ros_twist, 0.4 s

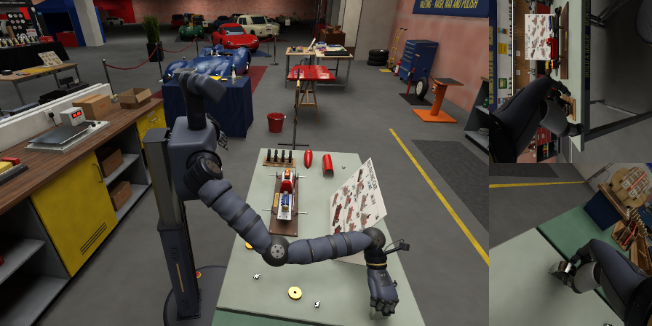R 609 -517 53, 1 -1 -100, -1 -100 1, 7, tips 15 32 124, 15 64 125, 6 44 71, -10 40 63, -21 40 57. L 146 536 147, 50 30 -81, -50 87 1, 44, tips 15 -6 125, 15 -87 126, 6 -43 74, -10 -40 66, -21 -40 59. Base. Camera 142 -1000 892, 7 87 -49, 99 -10 -3

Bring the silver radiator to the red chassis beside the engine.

right_twist: {linear: {x: -0.002, y: 0.001, z: 0.004}, angular: {x: 0.00, y: 0.00, z: 0.00}}
right_gripper: {position: 0.000}
right_thumb: {thumb_x: 0.000, thumb_y: 0.000, thumb_z: 0.000}
right_index: {index_x: -0.001, index_y: 0.000, index_z: -0.003}
right_middle: {middle_x: 0.000, middle_y: 0.000, middle_z: -0.006}
right_ring: {ring_x: 0.000, ring_y: 0.000, ring_z: -0.006}
right_little: {little_x: -0.001, little_y: 0.000, little_z: -0.004}
left_twist: {linear: {x: 0.000, y: 0.000, z: 0.000}, angular: {x: 0.00, y: 0.00, z: 0.00}}
left_gripper: {position: 0.044}
left_thumb: {thumb_x: 0.000, thumb_y: 0.000, thumb_z: 0.000}
left_index: {index_x: 0.000, index_y: 0.000, index_z: 0.000}
left_middle: {middle_x: 0.000, middle_y: 0.000, middle_z: 0.000}
left_ring: {ring_x: 0.000, ring_y: 0.000, ring_z: 0.000}
left_little: {little_x: 0.000, little_y: 0.000, little_z: 0.000}
cmd_vel: {linear: {x: 0.000, y: 0.000}, angular: {z: 0.000}}
